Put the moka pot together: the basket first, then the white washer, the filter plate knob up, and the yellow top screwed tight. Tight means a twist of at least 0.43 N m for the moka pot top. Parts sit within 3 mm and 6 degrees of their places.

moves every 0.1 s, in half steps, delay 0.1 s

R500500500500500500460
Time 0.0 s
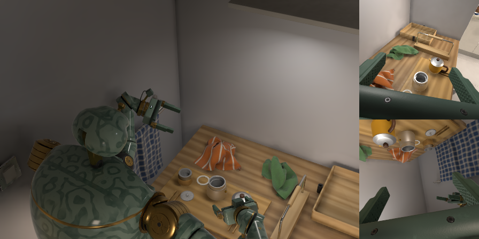C540 R535816514478551583404503473110e546769398 L488798606592534481476509403110e435801548

R497500508499498494460 L500492500501496504500
R497502519498494486460e522486525 L500482502500488512500
R494502529497490478460e512526527 L502474502501480518500
R494504541496488472460e501570532 L504468501501474524500
R491504552495484466473e499588549 L504458501502468526500e518492483
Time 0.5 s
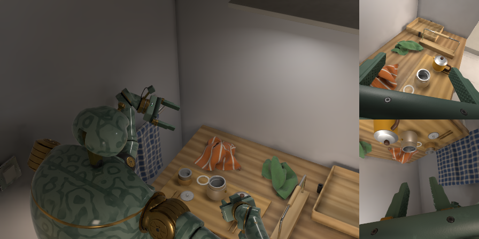C540 R534817518481555581406514468025e549770402 L488794607590543491486508401110e438800546

R488506568493478454500 L502444502506458527500e508500485
R486508583490472447500 L498436500512450527500e501508490
R487506591486468443500 L498428498517444520500e497510492
R485506593483464442500e522526640 L495426495520442511500e493512495
R487504593481462442500e519502643 L493424491522444499500e491512495
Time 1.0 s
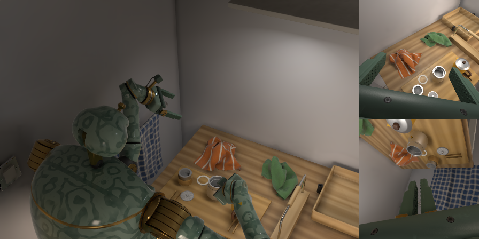C540 R530820539490568572431547446007e551792425 L488778607573560533527519406110e440800543

R487506591482462444500e510488642 L490424485523444489500e489516495
R487506589480462448500e501478635 L489426481523446478500e485520496
R488506585477462453500 L487428480524448468500e478520501
R489504580476462457500 L484432476523450460500e473520510
R491504574476462463500e484448609 L482438474520454457500e471516522
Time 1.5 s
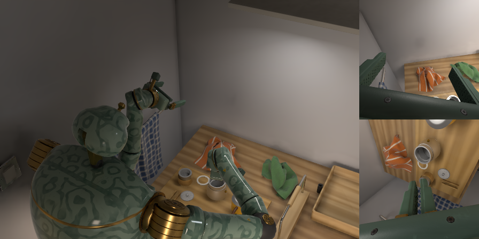C540 R527822563503583556481556419007e552788462 L485758603552537577573526437110e436804542

R491504564479466469500e484438595 L482448474518458457500e471506535
R494502555482470474500e477444580 L482456476514464458500e477496538
R494502541485478482500 L485468482509472464500e490496518
R494500527490486487500 L490478487506482475500
R498500512 L495488493504490487500
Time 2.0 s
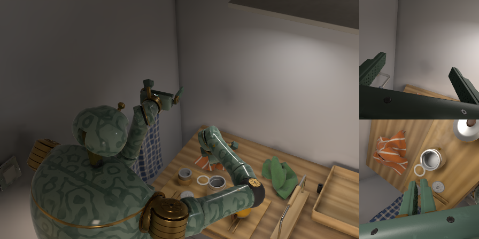C540 R524824578511590543517541410007e547775486 L481746597532509594595502468110e430805548

R498500502500498498500
hold
hold
R500498500 B500499501
B501496510
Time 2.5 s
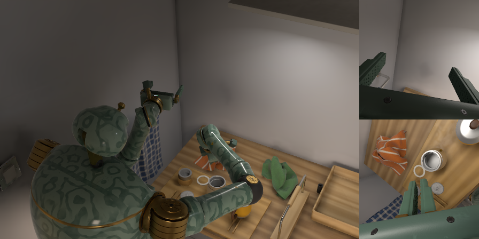C540 R524824579512590543519540410007e545774489 L481745596529507595596499471110e431805548

B502490525
B503483541
B504478554
B505474564
B506472570
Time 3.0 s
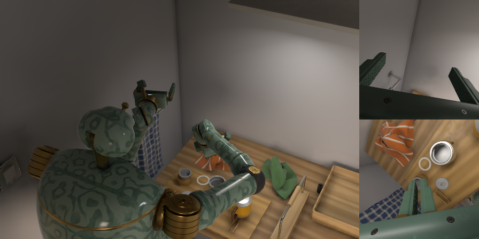C540 R516823588506590544531540414007e548774499 L471745599516507598599500484110e428805545

L500500500500500498500 B506471571
B506473567
B505476560
B504480549
L498498498 B503485535
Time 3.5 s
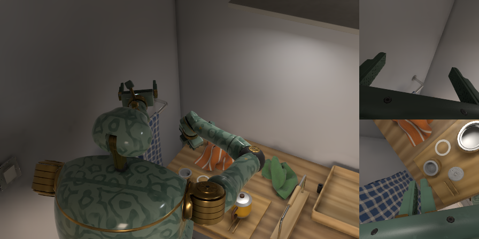C540 R500824600496590544549540423007e551774522 L454745600494507600600499506110e424805537

B502492518
hold
hold
hold
hold
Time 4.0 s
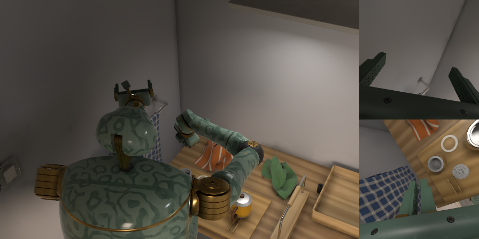C540 R495823603493590544554540426007e552774529 L448745600487507599599499513110e423805535

hold
hold
hold
hold
R500508500e503498504 L500508500e500508500
R500520500e505502505 L500520500e502522502
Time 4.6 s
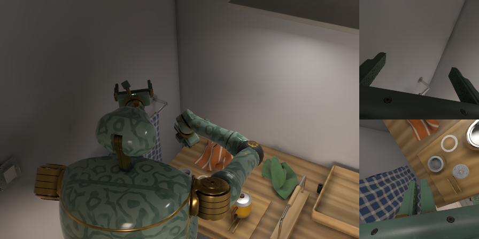C540 R495824603493590544554540426007e552774529 L448745600488507599599499513110e423805535

R500534500e507514509 L500534500e505536503
R500544500e507524509 L500544502e505546503
R502554500e505532509 L500554502e500552500
R502552500e505534507 L500552500e500552500
R500546500e505534509 L500548498e499546506
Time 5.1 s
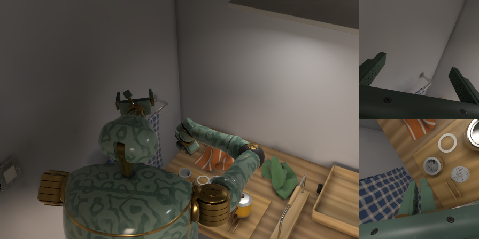C540 R495836603493590544554540426007e553779531 L449757601488507599599499513110e423815535

R500544498e505536509 L500544498e494542515
R500542500e505534509 L500542500e491538522
R500540500e505534509 L500540500e495538519
R500540498498500500500e505536509 L500540500498500500500e502542512
R500540498e505534509 L500540498e507544507
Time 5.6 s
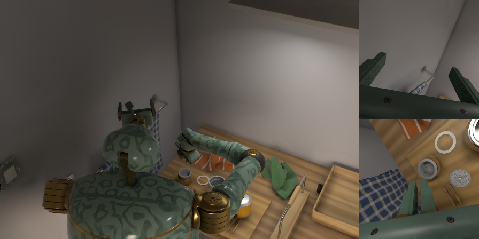C540 R495847603493590544555540426007e555788533 L449769601487507599599499513110e422827539

R500540500e505534509 L500540498500500500500e507546505
R500538500e507534509 L500540498e508546503
R500540498e508532511 L500540498e508546503
R500538498e508530511 L500538498e511544505
R500530500502500500500e508528511 L500532498e515542506
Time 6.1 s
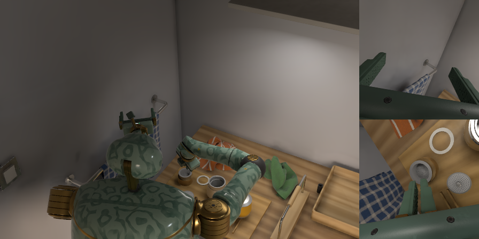C540 R495859603493590543554540426007e556797536 L449780601488508599599499512110e423839540

R500522500e510522511 L500522498e516532514
Re505508507 L499508496502500500500e496512525
R500500498 Le485498520
hold
hold
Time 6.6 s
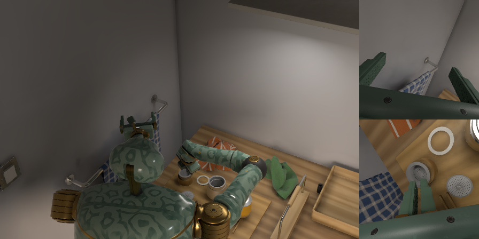C540 R495862603493590544554540426007e558801538 L449784600488507599599498513110e424845544

L500502500
hold
R499506504492500499500
R495512509481500497500
R494518515471500494500
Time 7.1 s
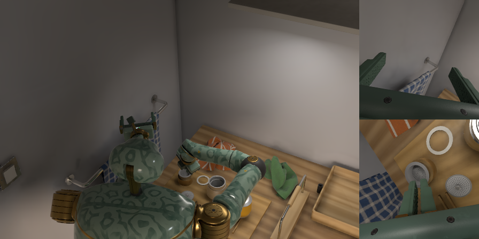C540 R495863603493591542555538425007e557801538 L449784600488507599599499513110e424845544

R495522519467500495500
R495522519465500495500
R494522517465500495500
R492524515469500494500
R494530513475500496500
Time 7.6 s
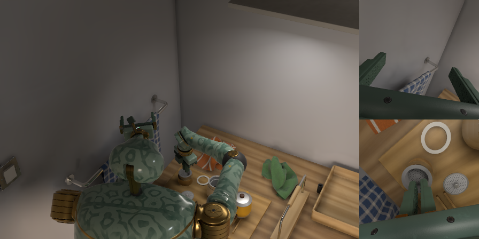C540 R493869608498600509556509418007e540801546 L449784600488507599599499513110e424845544

R499532506485502496500
R500530502494502499500
R500522500500500500500
R502512500502500500521
R500506500
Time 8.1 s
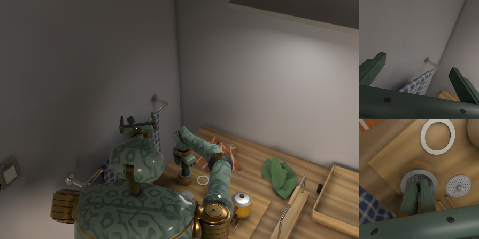C540 R493877609500600500556500417007e528805548 L449784600488507599599499513110e424845544

hold
hold
R500504500
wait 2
R500480500
R502456498
R509430495
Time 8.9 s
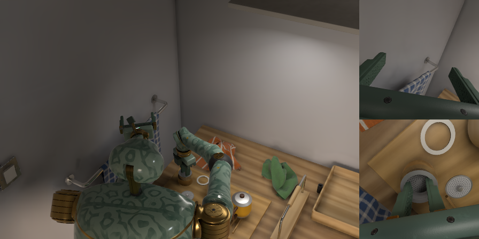C540 R493876609500600500556500417024e528804548 L449784600488507599599499513110e424845544

R525420488
R555428474
R585444457498500500500
R602452449
R603458447
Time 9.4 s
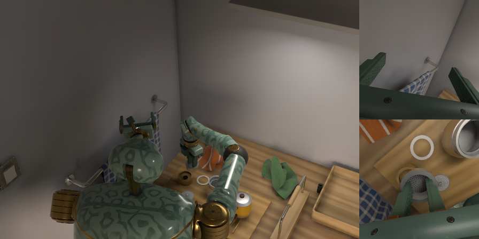C540 R504858604500600501556501417024e545792545 L448784600488507599599499512110e424845544

R601468447
R594480452
R564506466
R530528484
R509524495
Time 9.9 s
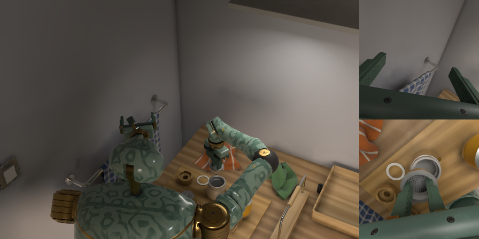C540 R528852592500600501556501417024e567787532 L449784600488507599599499512110e424845544

hold
R500500498
hold
hold
R495518493
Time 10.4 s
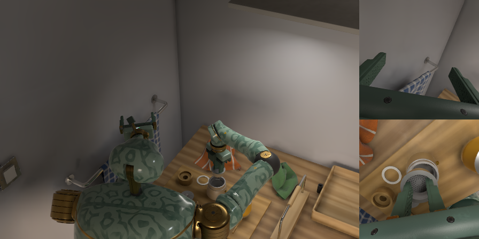C540 R529855592500600500556500417024e567789532 L449784600488507599599499513110e424845544

R492536485
R493548483e505534495
R496548488
R497546492
R498538498
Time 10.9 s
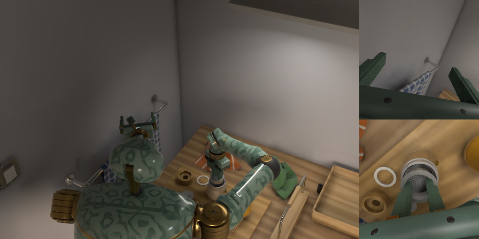C540 R528864589500600500556500417024e568795531 L449784600488507599599499513110e424845544

R500532498
R500528498
R500524498
R500520500
R500514500
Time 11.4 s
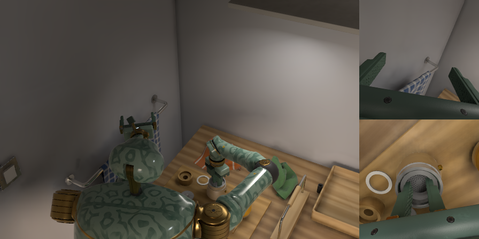C540 R528873589500600500556500417024e567800531 L449784600488507599599499513110e424845544

hold
hold
hold
R500502498500500500490
R500502500500500500490
R500500500500500500492
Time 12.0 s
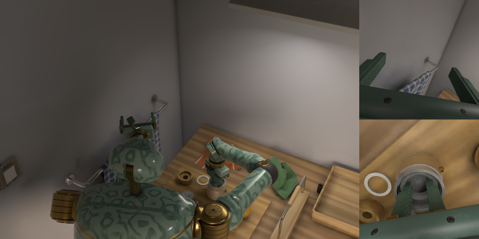C540 R528875589500600500556500417024e567800531 L449784600488507599599499513110e424845544

R500492500500500500495
R500476498
R498460500502502502500
R493448505505516503500
R486444514509532507500
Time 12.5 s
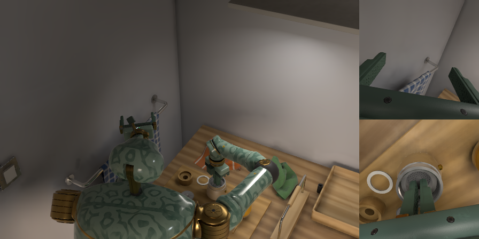C540 R528872589500600501556500417006e568798531 L449784600488507599599499513110e424845544

R479460519514546512500
R473482524518558514500
R471496526518562514500
R474502528518562516500
R473506526520562515500
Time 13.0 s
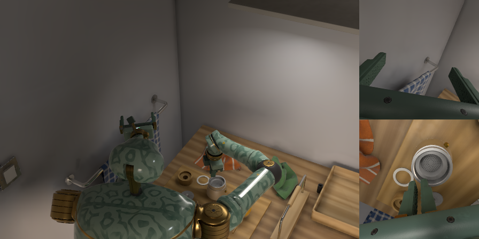C540 R523863594494599513520514403008e569799530 L449784600488507599599499513110e424845544

R475510526520564515500
R477518524520562515500
R481530523520560513500
R484546518518556512500
R488554514516548512500
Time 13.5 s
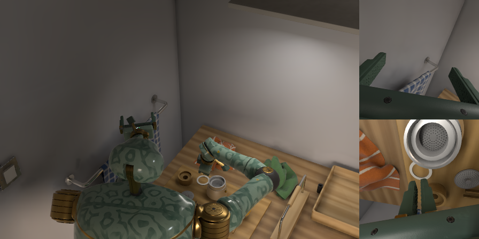C540 R516867601494593535457530415008e568807529 L449784600488507599599499513110e424845544

R495550507511532508500
R500536502507518503500
R500520498502508502500
hold
hold
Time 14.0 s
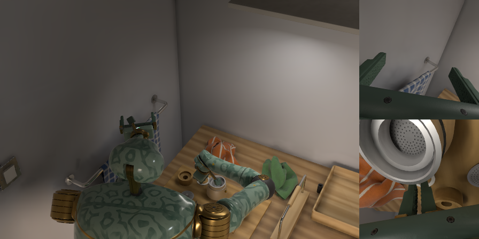C540 R515878604499590544434532432008e565816529 L449784600488507599599499513110e424845544

hold
hold
R499506504488500500500
R499512510474500500500
R498512514465500499500
R496512515464500499500
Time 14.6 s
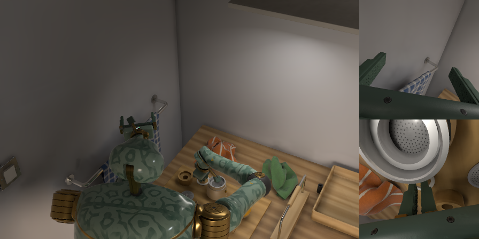C540 R515880605499594535434526429008e562816531 L449784600488507599599499513110e424845544

R496514513462500500500
R498518512464500499500
R497520510474500500500
R499524504484500498500
R500518500
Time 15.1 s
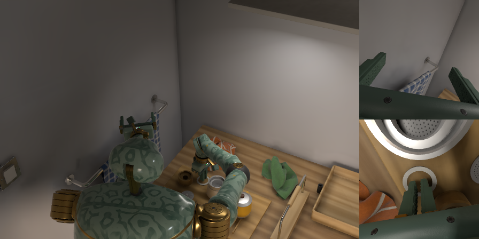C540 R513885608499600502435501424008e544813542 L448784600488507599599499513110e424845544

R500510500498502500520
hold
R502502500502500500500
hold
hold
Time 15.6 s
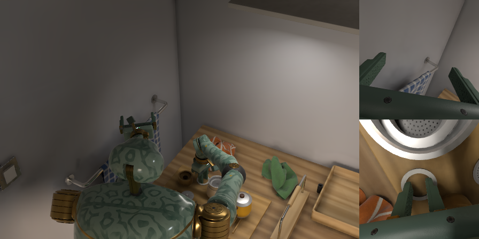C540 R513887608499600500434500425023e540814543 L448784600488507599599499513110e424845544

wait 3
R500480500
R502456500
R504432497
R505420491
R513416480
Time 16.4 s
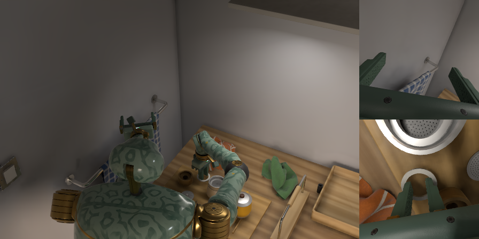C540 R514879608499600501435500424023e544810543 L449784600488507599599499513110e424845544

R522420469498500500500
R537430446e572468467
R550444426
R559474417
R555498421
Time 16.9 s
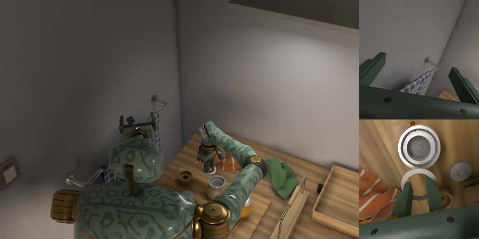C540 R520861599499600501435500424023e561800536 L448784600488507599599499512110e424845544

R535522446
R515532476
R505526491
hold
hold
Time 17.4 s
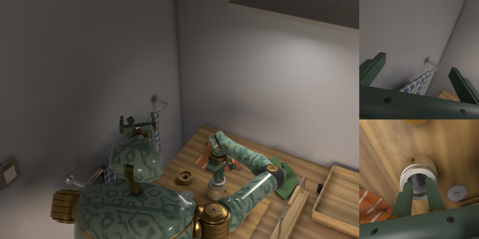C540 R529863586499600501435500424023e572802527 L448784600488507599599499513110e424845544

hold
hold
R492510511
R487520520
R488526516
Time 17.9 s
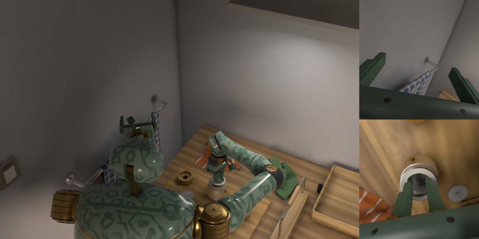C540 R529865587499600500435500424023e571802528 L449784600488507599599499513110e424845544

R495526505
R498526500
R500522500
R500514498
hold
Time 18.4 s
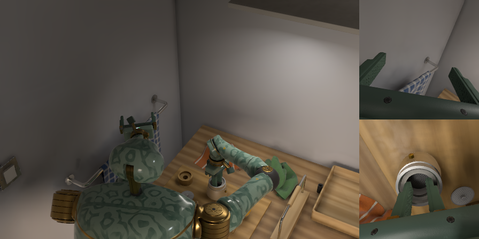C540 R528872589499600500434500424023e568806530 L449784600488507599599499513110e424845544

hold
R500500500500500500490
R500500500500500500490
R500498500500500500495
R500492500
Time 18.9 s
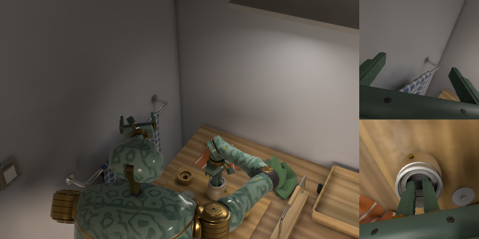C540 R528872589499600500435500424013e568806529 L449784600488507599599499513110e424845544

R500472500
R492456497502502502523
R458454488511514508500
R422466479521524517500
R393490473529534522500
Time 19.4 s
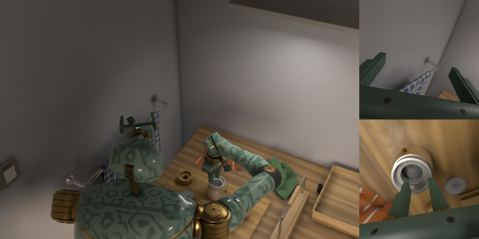C540 R522864587495600506430501429030e570804529 L449784600488507599599499513110e424845544

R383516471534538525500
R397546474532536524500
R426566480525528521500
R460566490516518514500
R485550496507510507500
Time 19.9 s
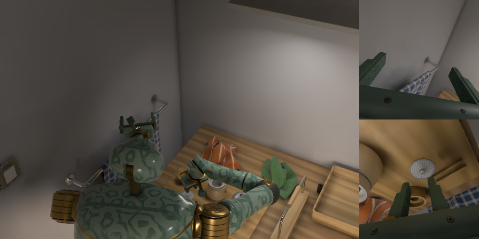C540 R499871582483593533413501452030e569818524 L448784600488507599599499513110e424845544

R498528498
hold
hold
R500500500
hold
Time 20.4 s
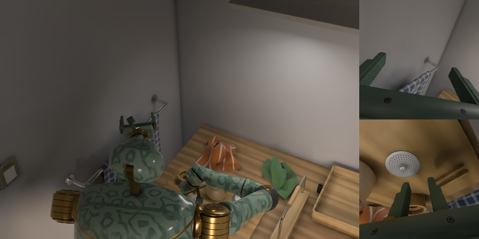C540 R497878581482591536410500456030e568824522 L449784600488507599599499513110e424845544

R500500500502500500500
R510500497502508500500
R523504491500520502500
R531508489500530502500
R537514489500534500500
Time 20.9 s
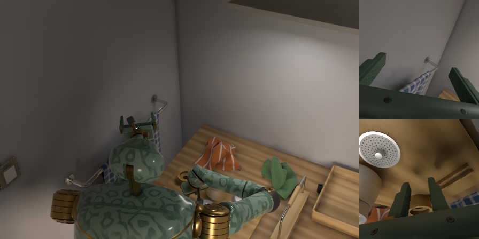C540 R500879580485591538407499464030e569824521 L449784600488507599599499513110e424845544

R527522492500526500500
R514528500500514500500
R505522503500506500500
R500512502500502500470
R498504500
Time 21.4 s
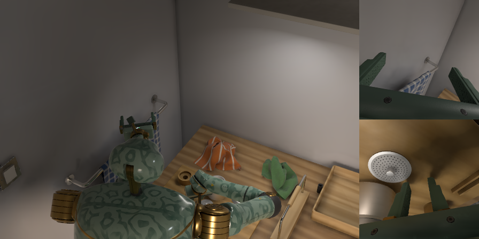C540 R505885580491591540402499480030e570827518 L449784600488507599599499513110e424845544

R498502500
hold
hold
R500500498
hold
hold
R500498498
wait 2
R500482498500500500530
